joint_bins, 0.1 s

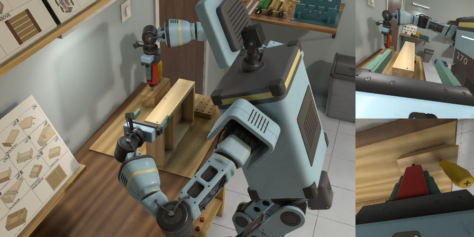R joints 120 34 -103 58 -81 85 -157, 639 -329 166, 0 0 -100, -1 -100 0, 42. L joints 55 63 -31 119 -29 51 -73, 407 159 307, -1 -100 0, -100 1 0, 105. Torso joints 436. Base. Camera -193 1407 1281, 30 -76 -58, -93 -37 0

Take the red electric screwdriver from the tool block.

128 128 128 128 128 128 128 74 128 128 128 128 128 128 128 243 128 128 128 128
